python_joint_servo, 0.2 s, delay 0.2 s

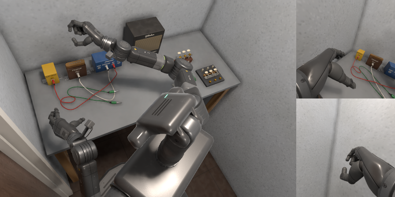R joints 48 52 -41 107 -10 -18 101, 608 -196 1165, 73 59 -33, 53 -19 82, 12, tips 17 28 107, 18 66 108, 6 44 74, -10 40 66, -21 39 60. L joints 5 6 -33 135 -15 -68 73, 423 14 976, 48 -63 -61, -87 -44 -23, 96, tips 15 12 123, 21 -106 124, 4 -106 125, -13 -107 122, -28 -104 102. Torso joints 309. Base. Camera 13 231 1854, 20 -50 -85, -79 -59 16
right.servo_j([0.834, 0.906, -0.708, 1.864, -0.170, -0.321, 1.760])
right.gripper.move(0.012)
right.move_thumb(0.017, 0.028, 0.107)
right.move_index(0.018, 0.066, 0.108)
right.move_middle(0.006, 0.044, 0.074)
right.move_ring(-0.010, 0.040, 0.066)
right.move_little(-0.021, 0.039, 0.060)
left.servo_j([0.089, 0.102, -0.573, 2.348, -0.270, -1.183, 1.277])
left.gripper.move(0.096)
left.move_thumb(0.015, 0.012, 0.123)
left.move_index(0.021, -0.106, 0.124)
left.move_middle(0.004, -0.106, 0.125)
left.move_ring(-0.013, -0.107, 0.122)
left.move_little(-0.028, -0.104, 0.102)
torso.move(0.309)
base.move(0.000, 0.000, 0.000)

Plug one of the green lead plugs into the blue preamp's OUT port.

right.servo_j([1.161, 0.850, -1.018, 1.727, -0.563, 0.223, 1.290])
right.move_thumb(0.017, 0.027, 0.107)
left.servo_j([0.090, 0.102, -0.573, 2.348, -0.270, -1.184, 1.276])
